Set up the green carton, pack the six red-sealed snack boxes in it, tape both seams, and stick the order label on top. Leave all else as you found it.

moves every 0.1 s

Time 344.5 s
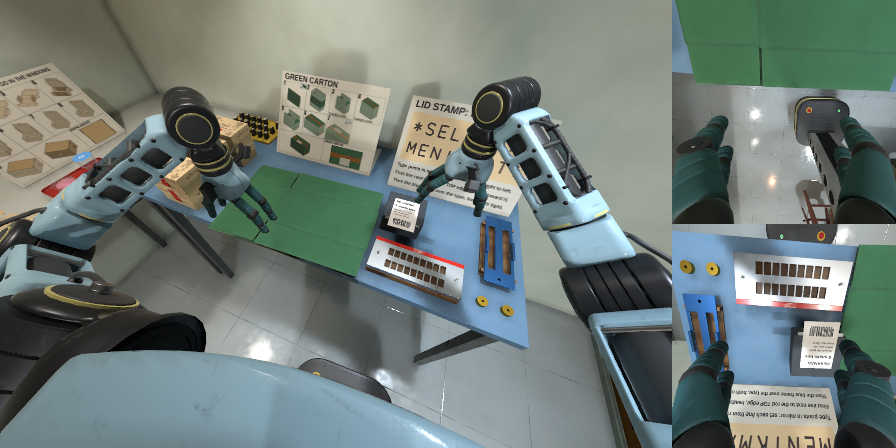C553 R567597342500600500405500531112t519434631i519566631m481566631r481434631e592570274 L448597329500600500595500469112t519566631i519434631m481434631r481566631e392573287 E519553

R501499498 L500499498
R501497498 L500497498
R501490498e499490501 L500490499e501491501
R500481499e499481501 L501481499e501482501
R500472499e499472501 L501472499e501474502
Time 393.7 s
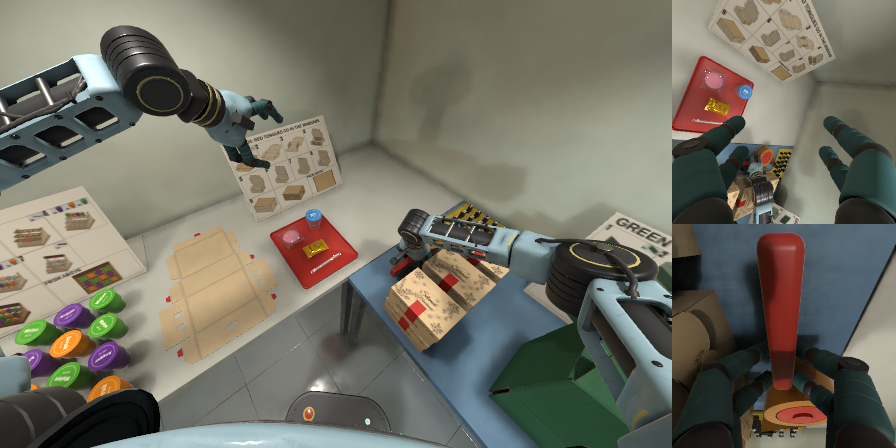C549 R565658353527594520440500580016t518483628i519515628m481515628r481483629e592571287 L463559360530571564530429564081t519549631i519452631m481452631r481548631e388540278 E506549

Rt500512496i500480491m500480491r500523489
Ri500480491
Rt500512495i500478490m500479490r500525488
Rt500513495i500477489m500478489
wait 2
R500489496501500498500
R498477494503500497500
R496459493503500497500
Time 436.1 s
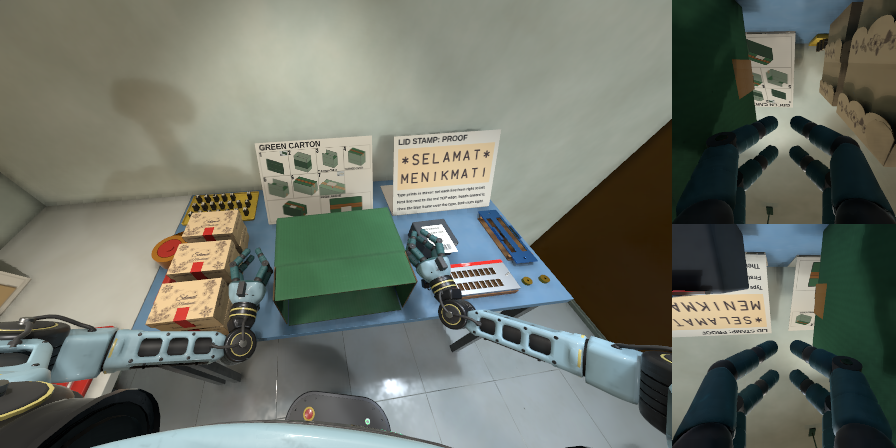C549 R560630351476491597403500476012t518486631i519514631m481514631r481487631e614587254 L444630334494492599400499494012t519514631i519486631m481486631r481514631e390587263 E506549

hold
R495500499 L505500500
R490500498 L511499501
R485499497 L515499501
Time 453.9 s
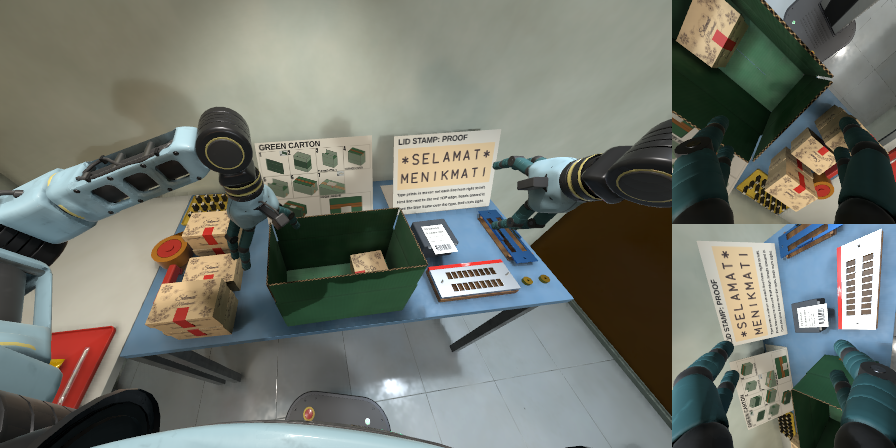C549 R586573334502577564497564424104t518440631i519560631m481560631r481440631e629547238 L461593320502600502439502420112t518566631i519434631m481434631r481566631e396555289 E506549

L416507474498468501500
L417512475498468501500
L418517475499469501500
L419522475499469501500
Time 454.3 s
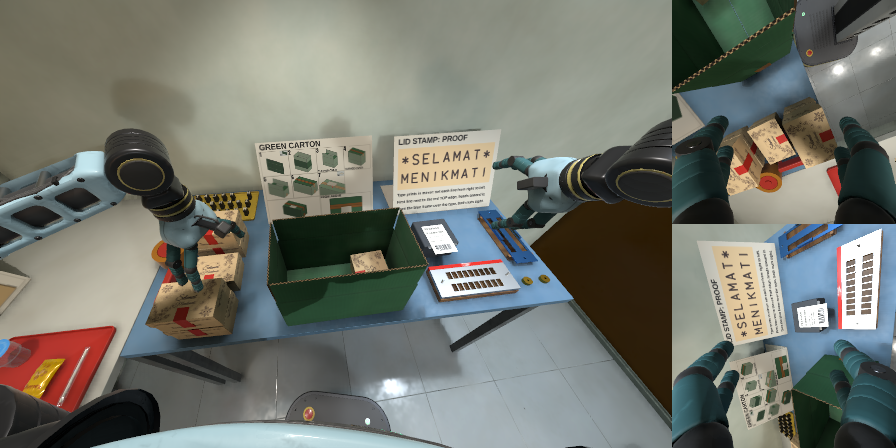C549 R586573335502577564497564424104t518440631i519560631m481560631r481440631e629547238 L435597312501600501471502404112t518566631i519434631m481434631r481566631e379553264 E506549

L420527475499470501500
L421529476499470501500
L422530476499471501500e499484435
L440523481500477501500e502489452
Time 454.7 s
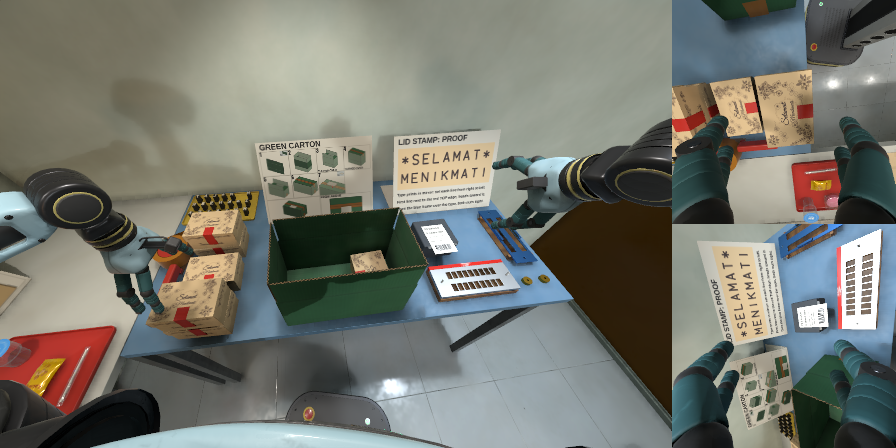C549 R586573335502577564497564424104t518440631i519560631m481560631r481440631e629547239 L409607304501600500504500400112t518566631i519434631m481434631r481566631e375547238 E506549

L464514488500486501500e502497474
Le501500491
hold
hold
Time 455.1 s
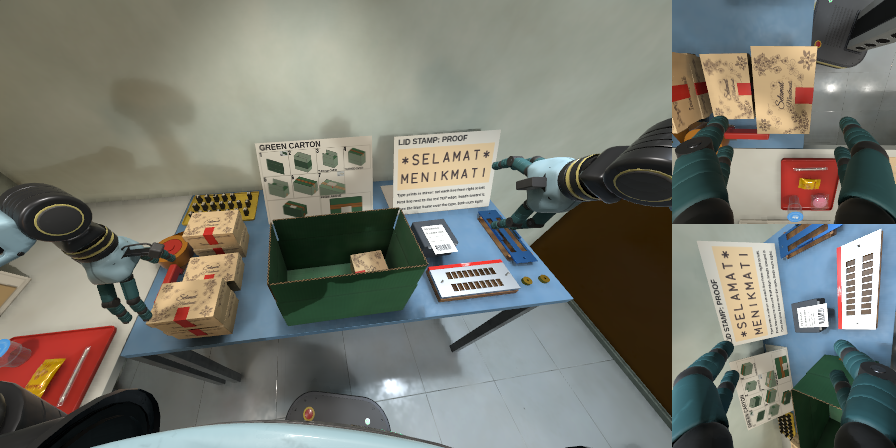C549 R586574335502577564497564423104t518440631i519560631m481560631r481440631e629547239 L403609302501600500513500401112t518566631i519434631m481434631r481566631e376546231 E506549

hold
hold
L500499498
L501499499
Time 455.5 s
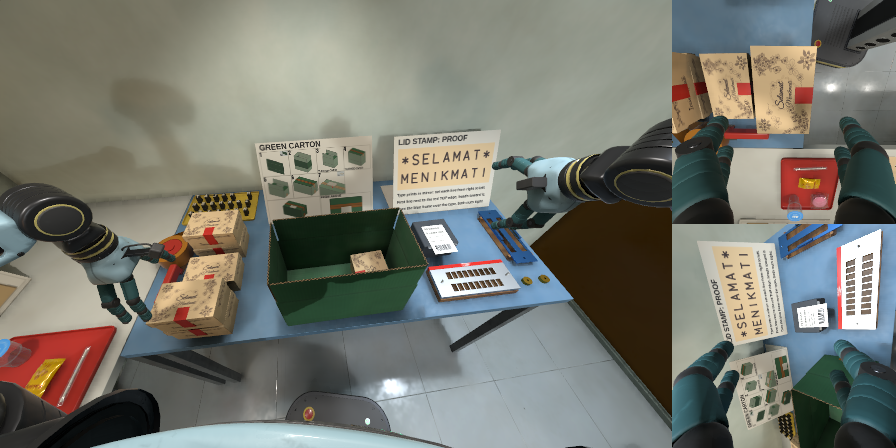C549 R586574335502577564497564424104t518440631i519560631m481560631r481440631e629547239 L403609302500600500513500401112t518566631i519434631m481434631r481566631e376546231 E506549

L502499499
hold
hold
hold
L500517499
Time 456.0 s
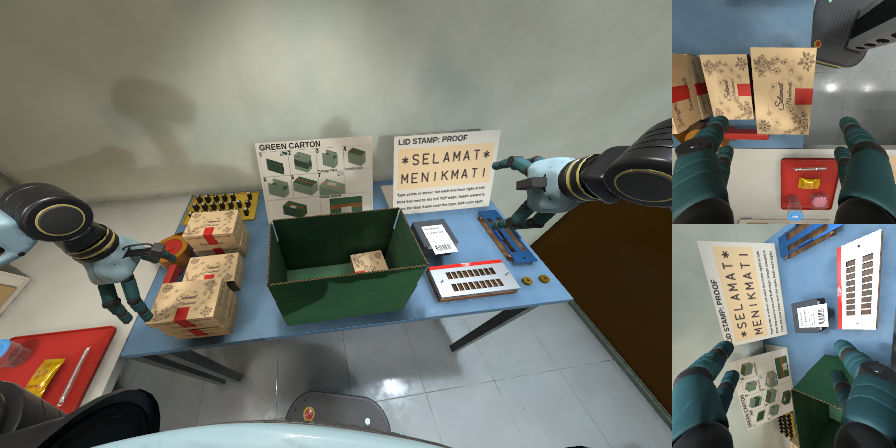C549 R586574335502577564497564423104t518440631i519560631m481560631r481440631e629547239 L403609302500600500513500401112t518566631i519434631m481434631r481566631e376546231 E506549

L500533499
L500545499
L500545500
L500539499
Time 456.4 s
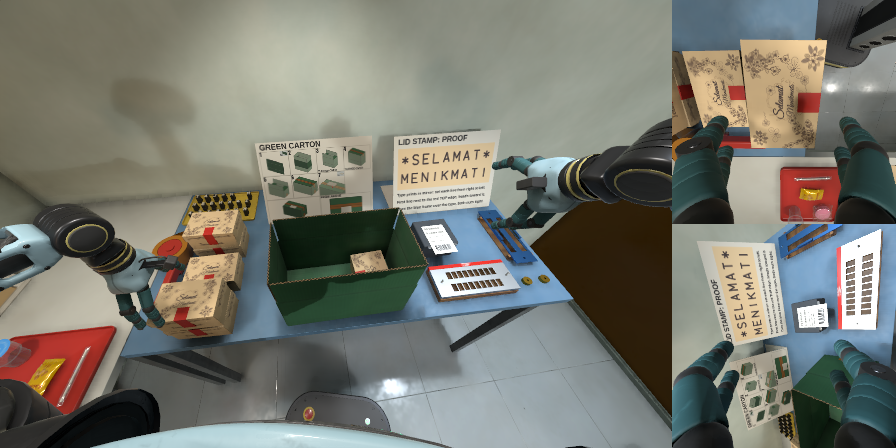C549 R586574335502577564497564423104t518440631i519560631m481560631r481440631e629547239 L403621302500600500513500401112t518566631i519434631m481434631r481566631e375546234 E506549

L501533499
L501528499
L501524499
L500516499
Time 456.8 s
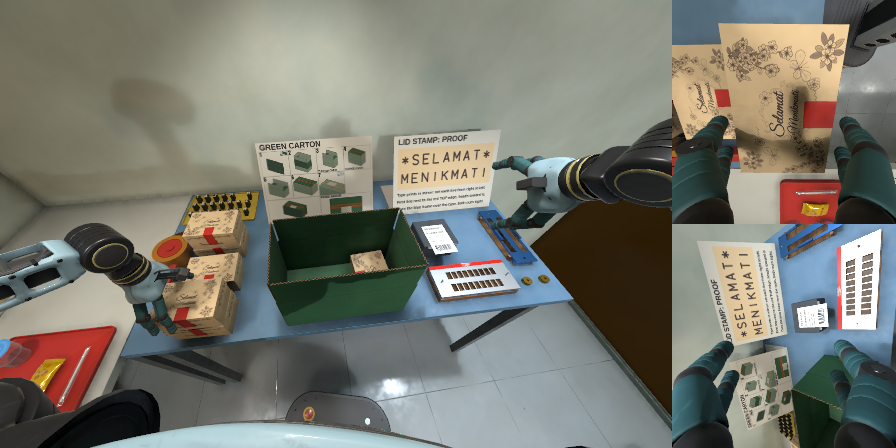C549 R586574335502577564497564424104t518440631i519560631m481560631r481440631e629547239 L403632303500600500513500401112t518566631i519434631m481434631r481566631e375548238 E506549

hold
hold
Lt500495500i500505500m500505500r500494500
hold
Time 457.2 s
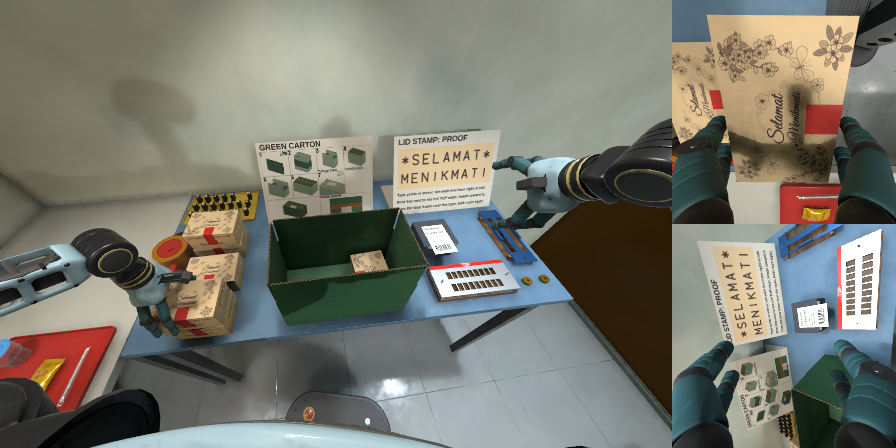C549 R586574335502577564497564423104t518440631i519560631m481560631r481440631e629547239 L403634302500600500513500401112t518565631i519435631m481435631r481565631e375548238 E506549

Li500505500m500505500
L500500500t500497500m500501500r500498500
Lt500496501i500508502m500508502r500492502
L501500499t500489503i500519504m500519504r500481504
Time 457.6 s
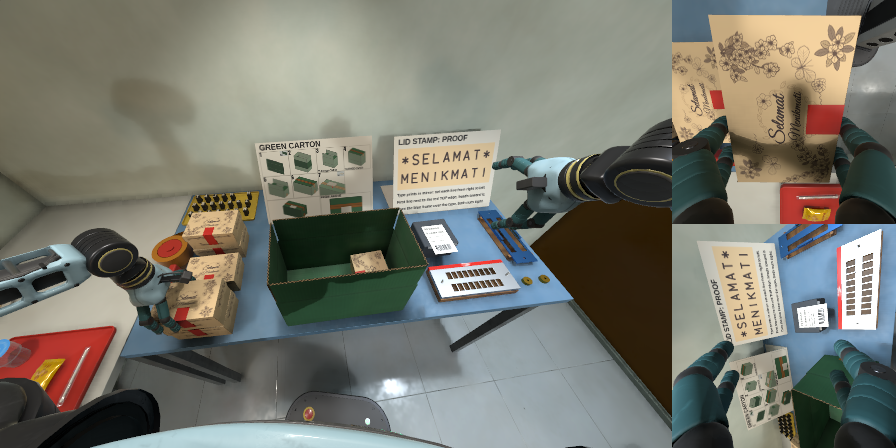C549 R586574335502577564497564423104t518440631i519560631m481560631r481440631e629547239 L403634303500600500513500401103t518560631i519440631m481439631r481559631e375548238 E506549

Lt500485503i500526504m500526504r500474504
hold
hold
Lt500484502i500528502m500528502r500471501
L500501499t500483502i500530502m500530502r500470501
Lr500469501
Li500530502
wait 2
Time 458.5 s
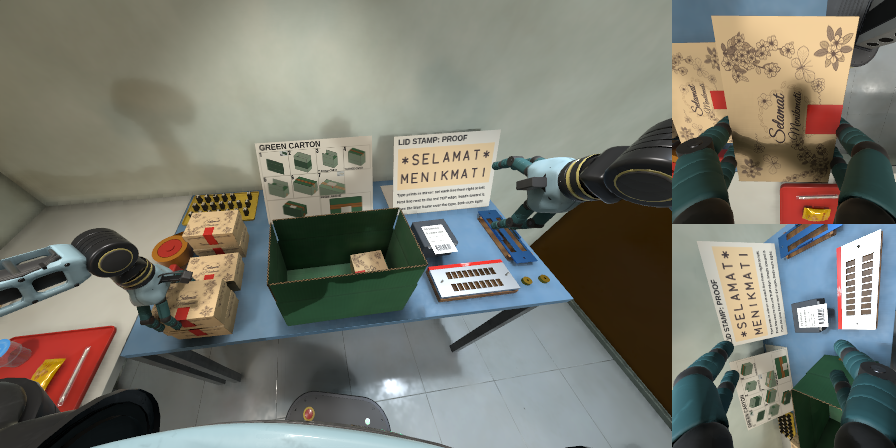C549 R586574335502577564497564424104t518440631i519560631m481560631r481440631e629547239 L403634303500600501513501401094t518555633i519444633m481444633r481555633e375548238 E506549

L501487499
L502472500500501500500
L506451502500503500500
L512436503500505500500
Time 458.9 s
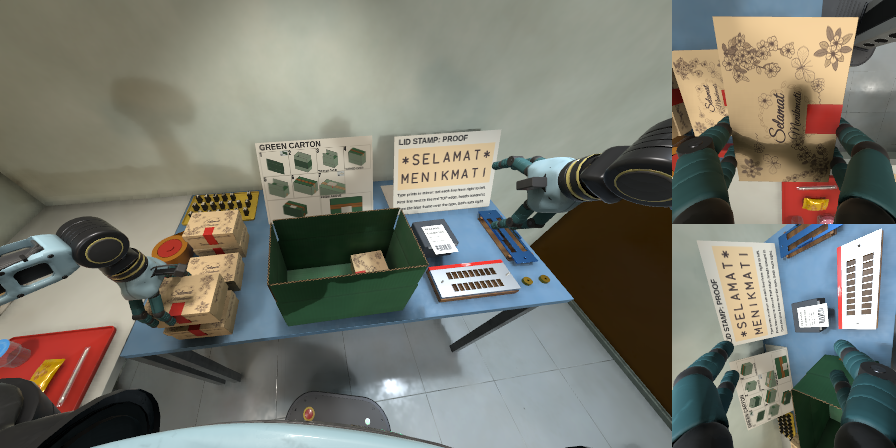C549 R586573335502577564498564423104t518440631i519560631m481560631r481440631e629547239 L404624303500600501511500401094t518555633i519444633m481444633r481555632e375547236 E506549

L521429505500510500500
L528430508500516499500
L538438513500525499500
L545445517500533500500
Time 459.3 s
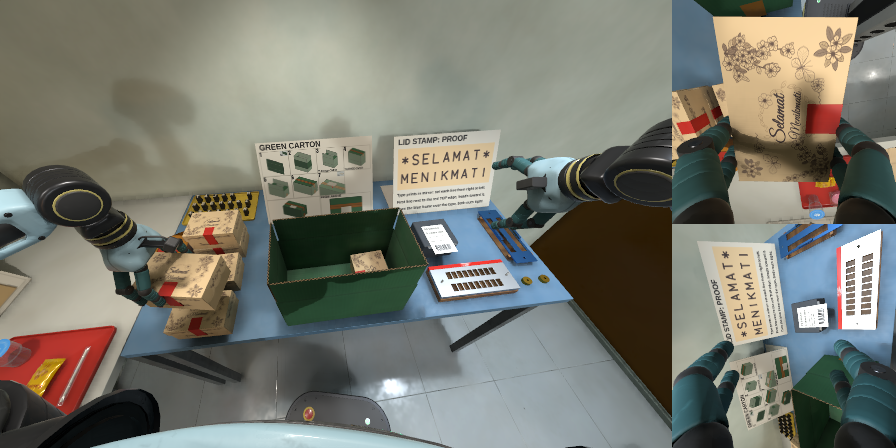C549 R586573335502577564497564424104t518440631i519560631m481560631r481440631e629547239 L414602307500600501492501400094t518555633i519445633m481444633r481555633e375547238 E506549

L551450519500539500500
L555453520500542500500
Re499500500 L558457520500543500500e518507570
L561462521500543500500
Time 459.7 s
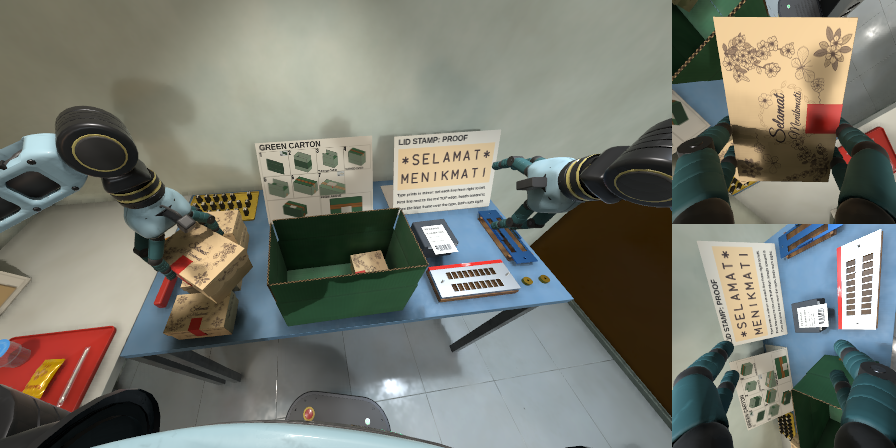C549 R586574335502577564497564423104t518440631i519560631m481560631r481440631e629547239 L431588314500600500447500415094t518555633i519445633m481444633r481555633e377551258 E506549

L564470523500542500500
L568477524500542500500
Re500500500 L572486525500541499500e547494565
L575492526501540499500e551490558
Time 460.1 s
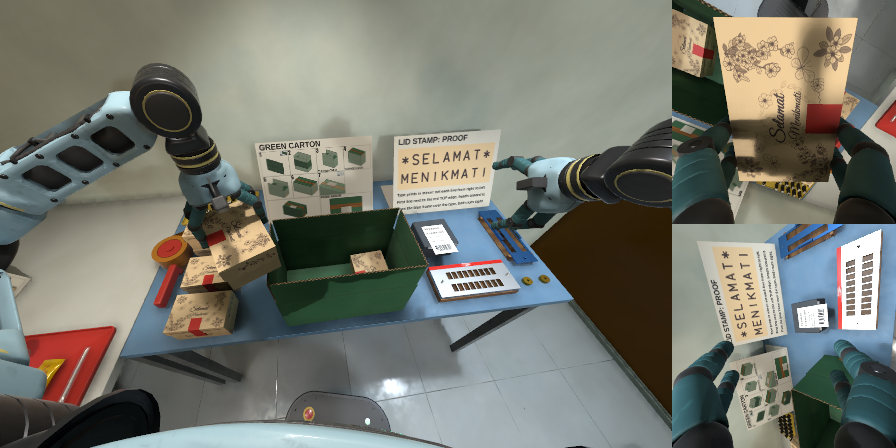C549 R586574334502577564497564423104t518440631i519560631m481560631r481440631e629547238 L453581322500600499414500449094t518555633i519445633m481444633r481555633e390550282 E506549

L575497524501535499500e554483550
L572500521501528499500e554485542
L567503516501518499500e552489534
L559507511501510499500e548495527
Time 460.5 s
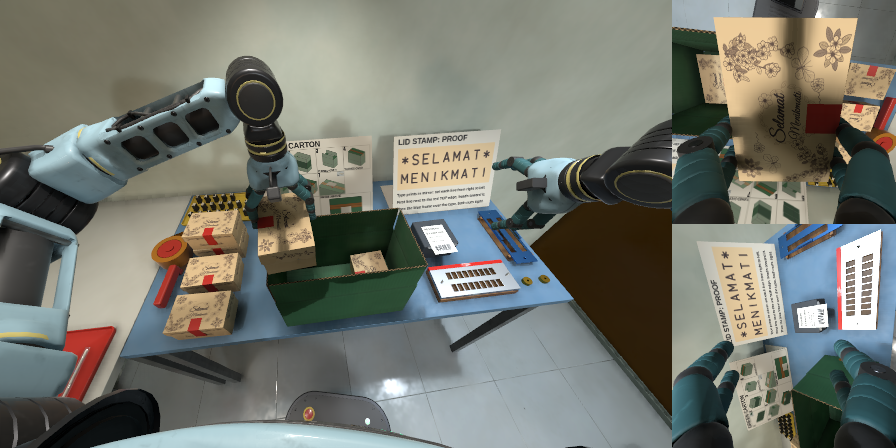C549 R586574334502577564497564423104t518440631i519560631m481560631r481440631e629547238 L477581330500600500402499478094t518555633i519445633m481444633r481555633e407546298 E506549

L544514507
L528523503
L510535501
L498546499
